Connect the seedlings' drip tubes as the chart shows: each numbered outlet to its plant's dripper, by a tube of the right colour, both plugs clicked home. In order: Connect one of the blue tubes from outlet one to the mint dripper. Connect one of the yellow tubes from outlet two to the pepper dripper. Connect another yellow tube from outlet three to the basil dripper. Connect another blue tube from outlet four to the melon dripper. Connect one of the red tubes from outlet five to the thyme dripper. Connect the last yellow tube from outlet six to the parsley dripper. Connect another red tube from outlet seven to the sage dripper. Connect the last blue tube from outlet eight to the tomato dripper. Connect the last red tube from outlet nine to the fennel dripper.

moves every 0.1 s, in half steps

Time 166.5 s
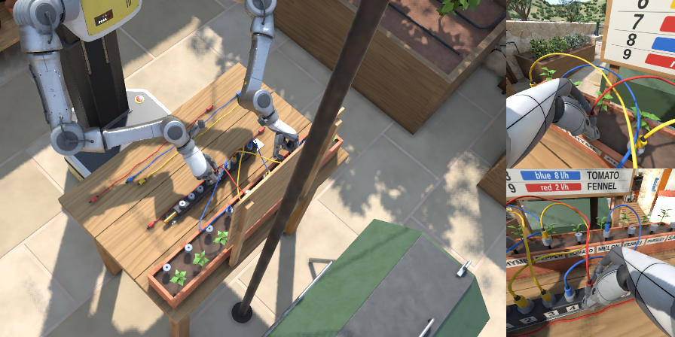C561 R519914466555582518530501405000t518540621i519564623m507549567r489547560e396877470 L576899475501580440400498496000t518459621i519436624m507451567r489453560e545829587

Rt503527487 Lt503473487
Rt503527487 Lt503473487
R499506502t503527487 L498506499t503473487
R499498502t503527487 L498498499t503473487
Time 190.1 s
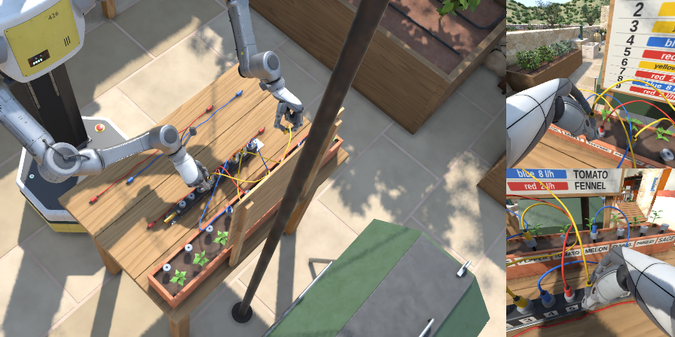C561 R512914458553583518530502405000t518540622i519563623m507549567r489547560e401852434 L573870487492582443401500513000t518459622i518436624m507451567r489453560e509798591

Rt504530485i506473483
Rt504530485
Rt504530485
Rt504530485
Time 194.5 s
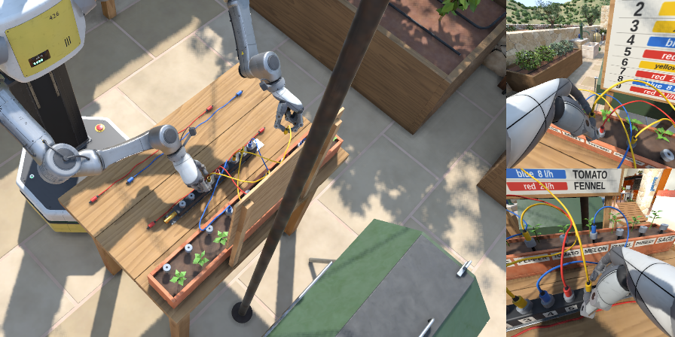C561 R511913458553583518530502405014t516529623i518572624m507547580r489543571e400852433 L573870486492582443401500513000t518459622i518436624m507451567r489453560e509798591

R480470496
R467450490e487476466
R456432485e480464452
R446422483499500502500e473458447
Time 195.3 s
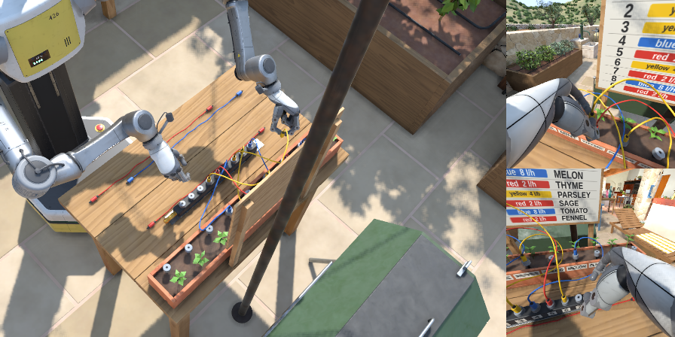C561 R492886452550585516531499405014t516529623i518572624m507547580r489543571e390838414 L569869481493582443401500512000t518459622i518436624m507451567r489453560e509798590

R451472492489492515500e488464477 L433490429t501488494
R451480492488492517500e491466481 L426488421500496500500t502485493i503514493
R451480492487492518500 L425490418500496500500t502485493
R451482492486492518500 L425490418500496500500t502485493e505508434
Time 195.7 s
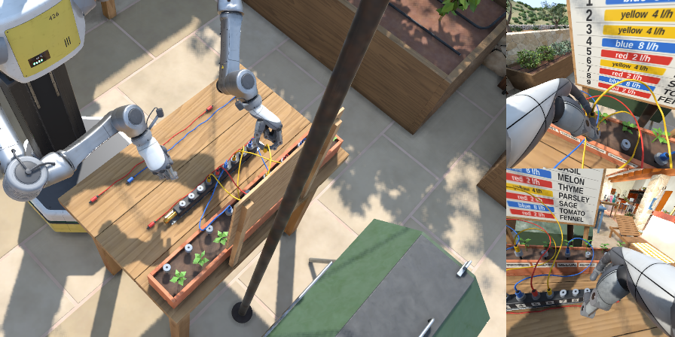C561 R481882450539591511537495407014t516529623i518572624m507547580r489543571e387831409 L553868464495582443400500509000t518459622i520436624m507451567r489453560e511800580

R452480494486492516500 L425488418500496500500t502482492i502517492e503504429
R452482494488492517500 L424488420501496498500t502482492e500506426
R450482493487492518500 L422490419501496498500t501487495i502511495e496506420
R451482492486492518500 L425488418498496499500t501487494e492504415
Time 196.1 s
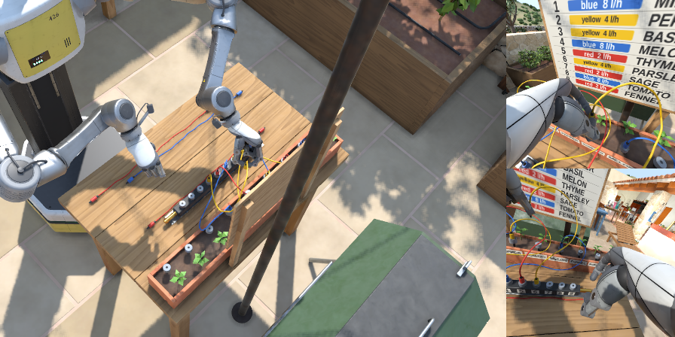C561 R471878448528596503544490411014t516529623i518572624m507547580r489543571e385824406 L538866446497582443400501506000t518460622i519436624m507451567r489453560e511801565

R451482492486492518500 L425488418500496500500t501487494
R450488493485490520500 L429494423500496500500t501487494
R450498495484490521500e498468495 L436498428500496500500e483514414
R448510494481490524500 L446506434500496500500t502484493i503514493e478514420
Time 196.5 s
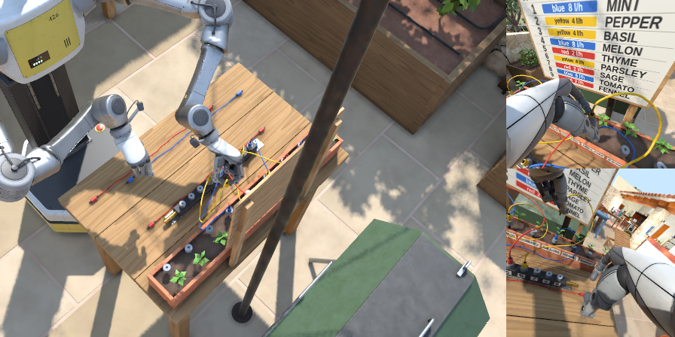C561 R460877446515599493552486415014t516529623i518572624m507547580r489543571e383818404 L523865429499582443400500503000t518460622i519436624m507451567r489453560e508803547

R448520494479488528500 L453514438t501486494i502512494e477518424
R447526496479486528500 L456520441501496498500t501487495i502511495
R448528494479486528500 L458518442t502487494
R445528495476486529500e515486506 L459516440498496499500t501487494
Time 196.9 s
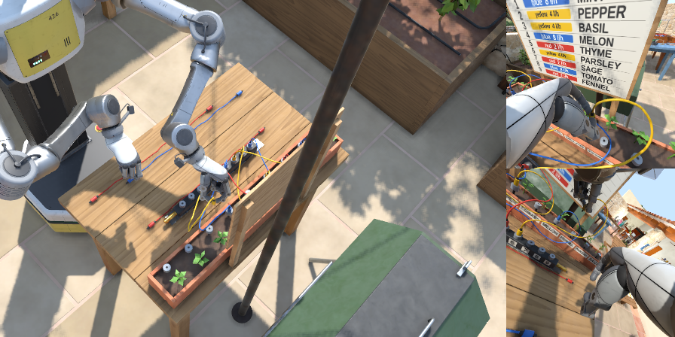C561 R448883444496597477563485424014t516529623i518572624m507547580r489543571e384815404 L515869416501582443400501500000t518460622i519436624m507451567r489453560e502807532

R445528495476486529500e526462511 L458518442t502487494
R445528495477488527500e539448521 L457518444498498499500t502484493i503514493
R447528496477488527500e547446527 L459518445499498497500t502482492i503516492
R447528496479488528500e545456531 L460518443501496498500t502479490i503519490e450524434
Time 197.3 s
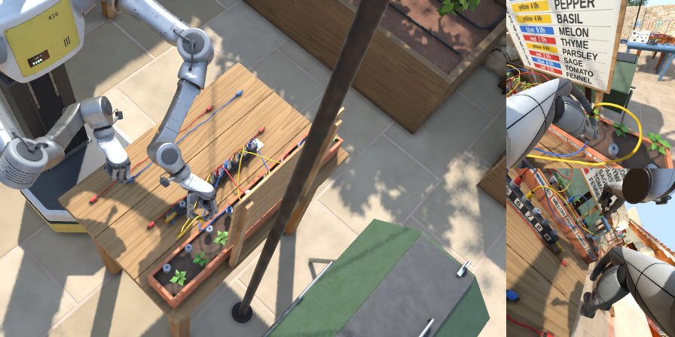C561 R435890442481589459573485434014t516529623i518572624m507547580r489543571e392806409 L506874403502582443400501498000t518459622i520436624m507451567r489453560e494812518

R445528495478488530500e534480526 L460520443500496500500t503477488i503521487e447524437
R448526494479488528500e529504524 L462520448t503474487i504524486e449526442
R449528497479488528500e527516523 L468528458498498499500t503473486i504525485e452532455
R454526499480486526500e535506531 L479538473t504473485e460536462
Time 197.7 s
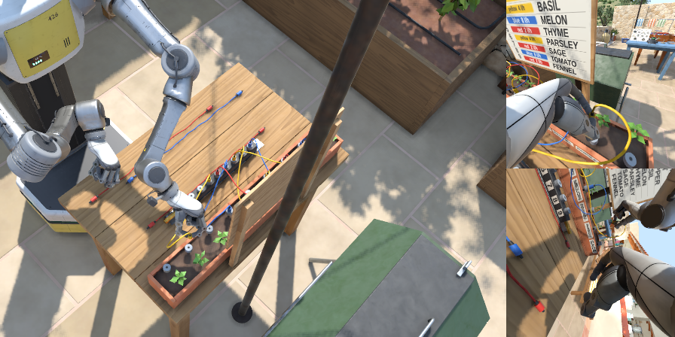C561 R423895439468576443582491443014t516529623i518572624m507547580r489543571e399805414 L499880391503582443400501496000t518459622i519436624m507451567r489453560e484817506

R461522500480488526500e543496541 L488546488t504473485
R465520500481490524500e541502540 L496552498t504473485
R470518500482490521500e538504539 L499552502t503474486i504523486
R474514499486492516500e532500536 L500542504t503480490i503518490m500500499r500500499
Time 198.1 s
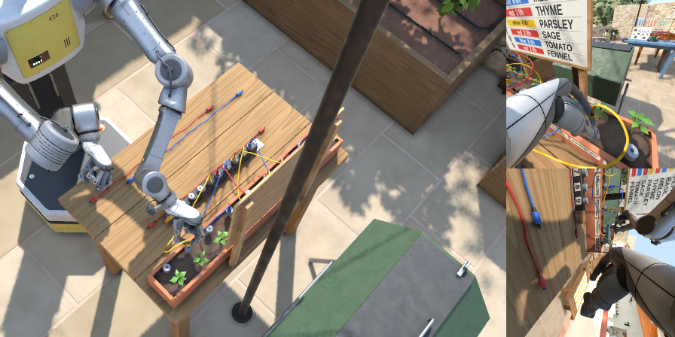C561 R416900438463561430587498451014t516529623i518572624m507547580r489543571e407806423 L498892390503582443400501496000t518459622i519436623m507451567r489453560e479825503

R482508501491496511500e526496529 L498526504t502485493i502513494
R490502502495498507500 L498510504t502487494i502511495
Lt502487494
Lt502487494i501511495m500500501r500500501
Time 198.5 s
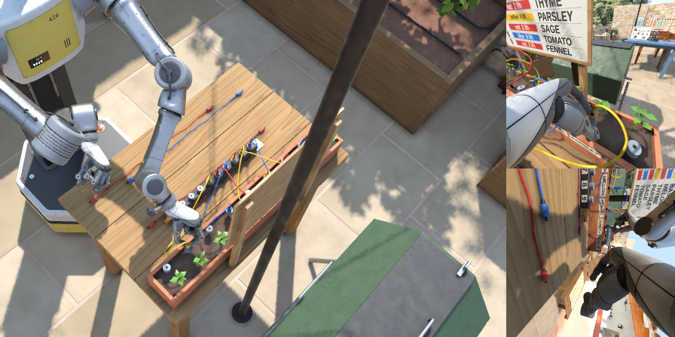C561 R414900438462557428588500453014t516529623i518572624m507547580r489543571e411805427 L498894390503582443400501496000t518460622i519436624m507451567r489453559e478827503

L499498502
hold
hold
R499500502
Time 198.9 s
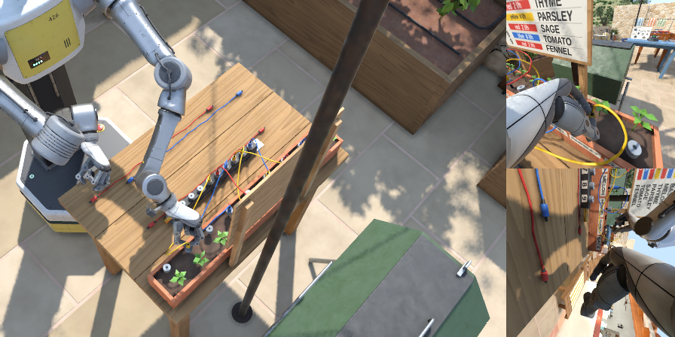C561 R414900438461557428588500453014t516529623i518572624m507547580r489543571e411805427 L498894390503582443400501496000t518460622i519436624m507451568r489453560e478827503

R498500504 L500498504
R498500504
hold
hold
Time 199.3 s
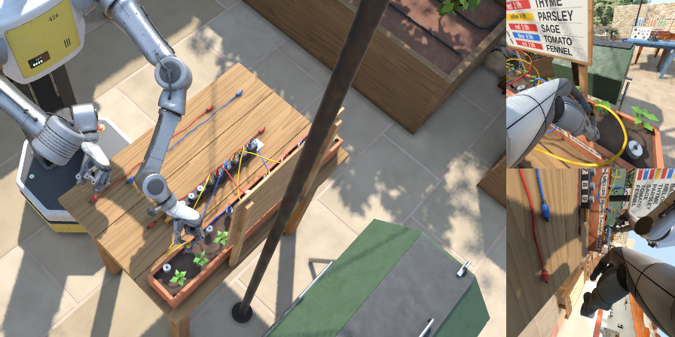C561 R414900438461557428588500453014t516529623i518572624m507547580r489543571e411806427 L498894390503582443400501496000t518460622i519436624m507451568r489453560e479828503

L498500504
L500502504497500501500
L500504504
L498506504
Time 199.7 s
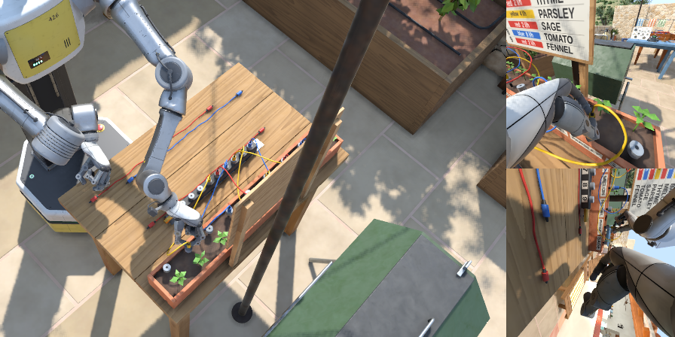C561 R414900438461557428588500453014t516529623i518572624m507547580r489543571e411806427 L499896391503581442400501496000t518460622i519436624m507451568r489453560e479828504

L497506503
L499506502t502485494i502512495
L499506502t502486494
Lt503483492i503515493
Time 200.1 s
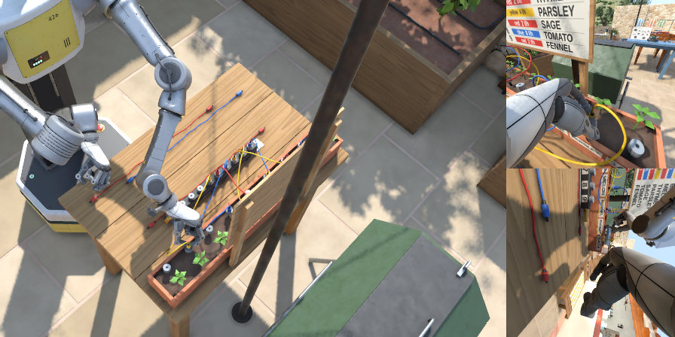C561 R414900438461557428588500453014t516529623i518572624m507547580r489543571e411806427 L498896391503581442400501496000t518460622i519436623m507451568r489453560e478829504

Lt503480491i504517491
L499502502t503478489i504520489
Lt504475488i501522487
Lt504473486i497523485
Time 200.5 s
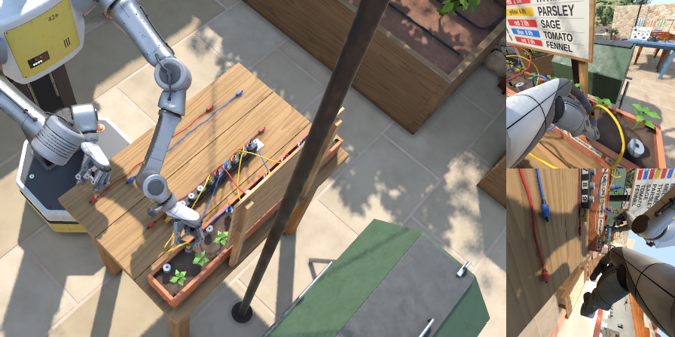C561 R414900438461558428588500453014t516529623i518572624m507547580r489543571e411806427 L499896391503581442400501496000t518460622i519437623m507451568r489453560e478829504

Lt504473485
Lt505472485i505523486
Lt505472485
hold
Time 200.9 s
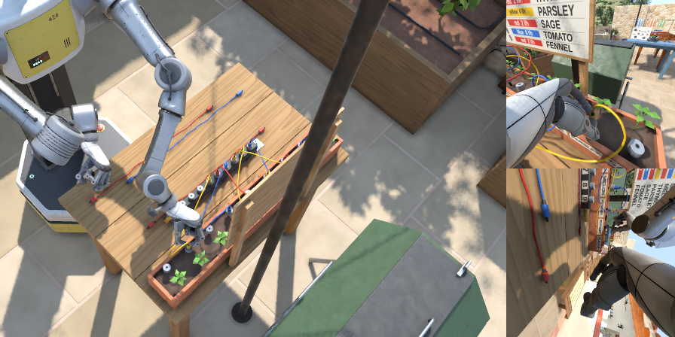C561 R414900438461557428588500453014t516529623i518572624m507547580r489543571e411806427 L499897391503581442400501496000t518460622i519437623m507451568r489453560e478829504

hold
hold
hold
hold
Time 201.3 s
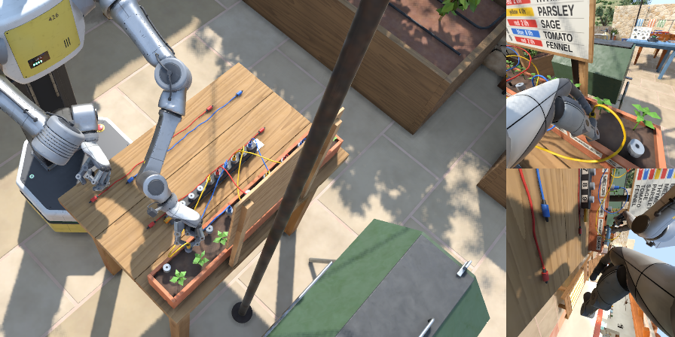C561 R414900438461557428588500453014t516529623i518572624m507547580r489543571e411806427 L499897391503581442400501496000t518460622i519437623m507451568r489453560e478829504

hold
L498504504499500502500
L498508504
L498512504499500502500
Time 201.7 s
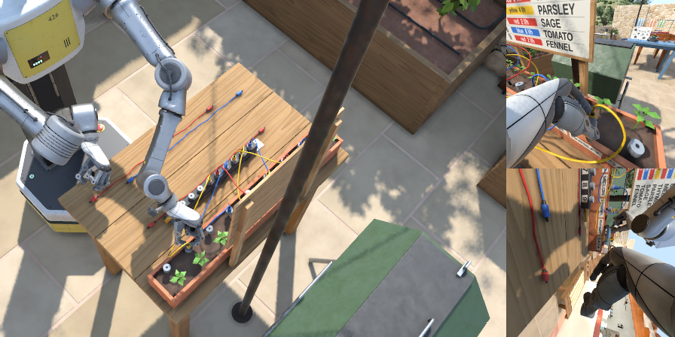C561 R414900438461557428588500453014t516529623i518572624m507547580r489543571e411806427 L499897391502581441400500496000t518460622i519437623m507451568r489453560e478830504

L498514504
L499516502
L499516502
L497518501
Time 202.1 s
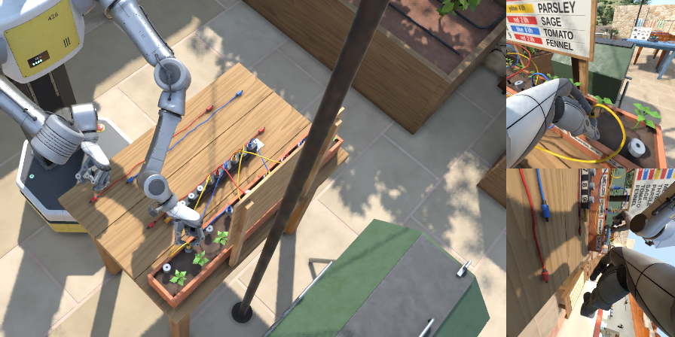C561 R414900438462557428588500453014t516529623i518572624m507547580r489543571e411806427 L499898391502580441400500496000t518460621i519437623m507451568r489453560e478831504

L497520501
hold
Lt503473487i505525484
Lt503473487
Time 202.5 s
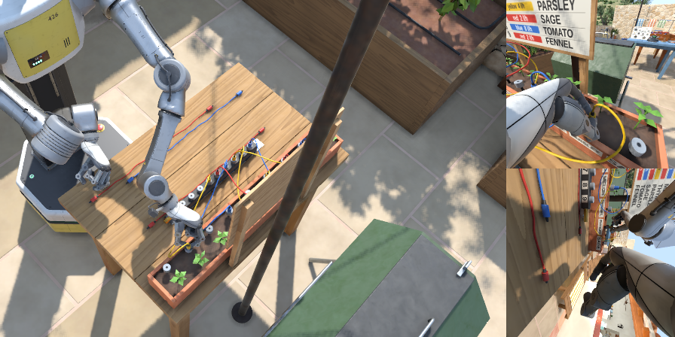C561 R414900438461557428588500453014t516529623i518572624m507547580r489543571e411806427 L499899391502581441400500496000t518460621i519437623m507451568r489453560e478832504

Lt503473487
L497512501500500500500t503473487
Lt503473487
Lt503473487
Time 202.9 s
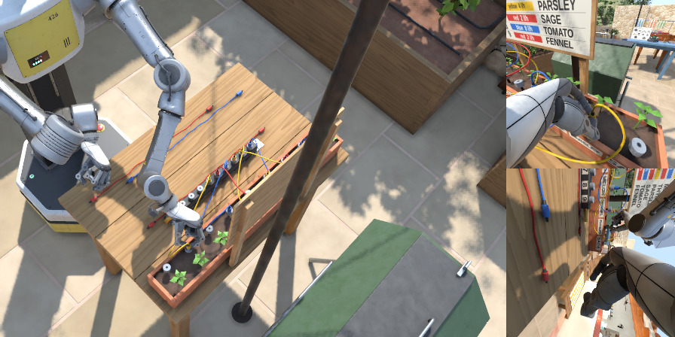C561 R414900438461557428588500453014t516529623i518572624m507547580r489543571e411806427 L499899391502580440400500496000t518460621i519437623m507451568r489453560e478832504

L497510501t503473487
L497504501t503473487e492498494
L498496504t503473487
L497492503t503473486
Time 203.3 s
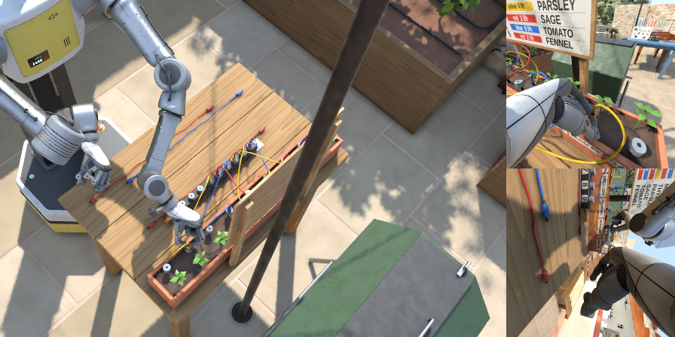C561 R414900438461557428588500453014t516529623i518572624m507547580r489543571e411805427 L499898391502581441400500496000t518460622i519437623m507451568r489453560e478830504

L497492503t503473486
L497496503t503477489i504520488
L497502503t503478489
L497504503t503475488i505522487
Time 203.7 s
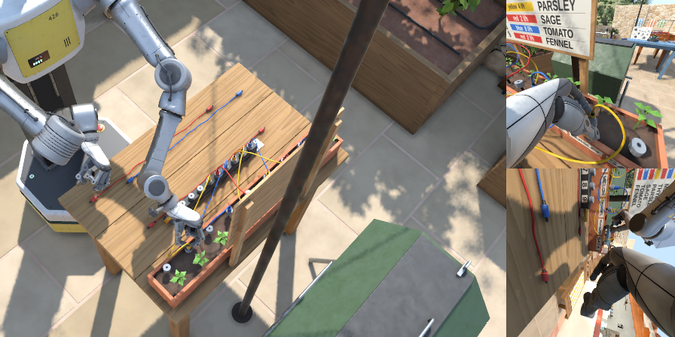C561 R414900438461557428588500453014t516529623i518572624m507547580r489543571e411805427 L499898391502580441400500496000t518460622i519437623m507451568r489453560e478830504

Lt502478490i504520489
Lt503475488i505522487
Lt503473486i505524485
Rt501503499i500498500 Lt502479490i504519489
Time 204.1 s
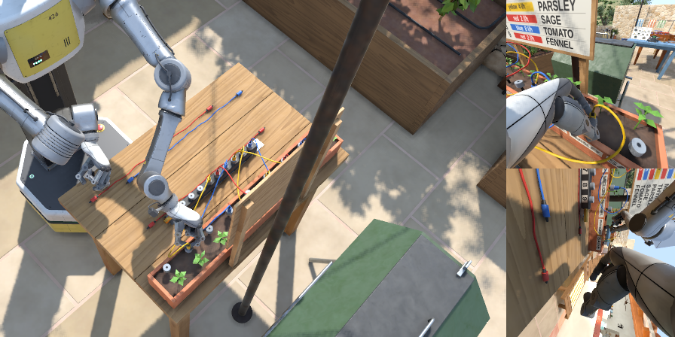C561 R414900438461557428588500453014t516529623i518572624m507547580r489543571e411805427 L499898391502580441400500496000t518460622i519437623m507451568r489453560e478831504

Ri500498499 Lt500493497i501507497
Rt501508498i501493498m500500498r500500498 Lt500501500i500500501
Rt500501500i500499500m500500501r500500501 Li500499500
Rt500504499i500496499m500500499r500500499 Lt500501500i500499500
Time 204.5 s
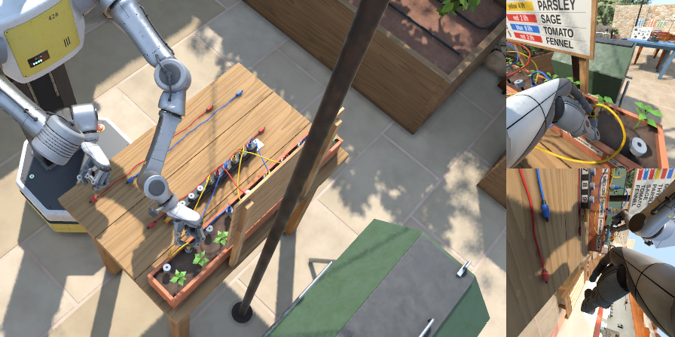C561 R414900438461557428588500453007t517534621i518568623m507547580r489543571e411805427 L499899391502581441400500496002t518461622i519435623m507451568r489453560e478831504

Rt499497501i499502501m500500501r500500501 L497502501t500501500i500499499
Lt500503500i500498500
Lt499508500i499493500m500501504r500501503
Lt499508500i499491500m500502507r500503507
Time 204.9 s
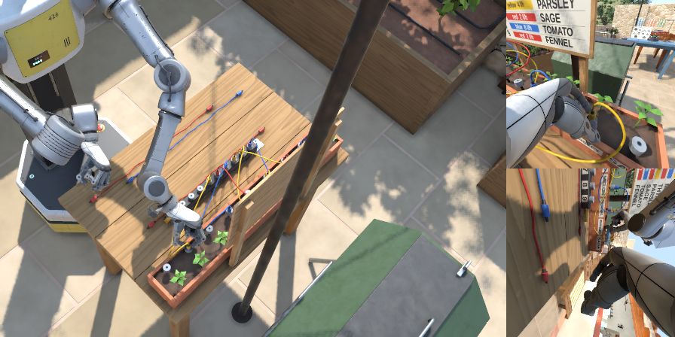C561 R414900438461557428588500453010t517532622i518570623m507547580r489543571e411805427 L498899391502581441400500496009t517467622i518430623m507452570r489454562e478831504

Li499495500m500502508r500503507
Li500499500m500500507r500502507
Lm500500505
Li500501500r500500503
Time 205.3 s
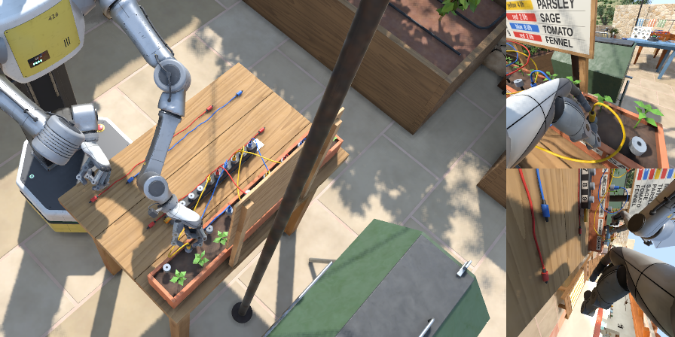C561 R414900438461557428588500453010t517532622i518570623m507547580r489543571e411805427 L498899391502581441400500496014t516470622i518427623m507453579r489457570e478831504

Lm499500502
L498496504
Lm500500501
hold
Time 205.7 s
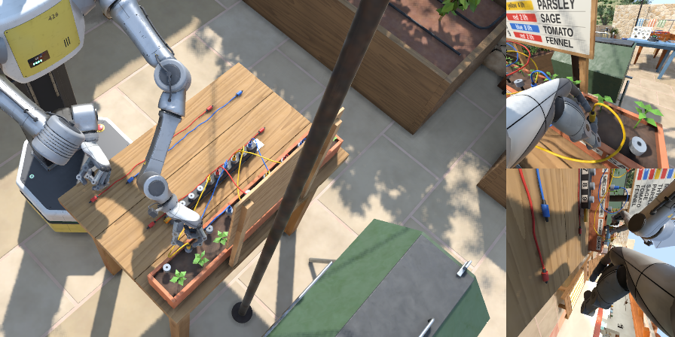C561 R414900438461557428588500453010t517532622i518570623m507547580r489543571e411805427 L498899391502581441400500496014t516470622i518428623m507453580r489456571e478831504

L499496502
hold
hold
L498496504
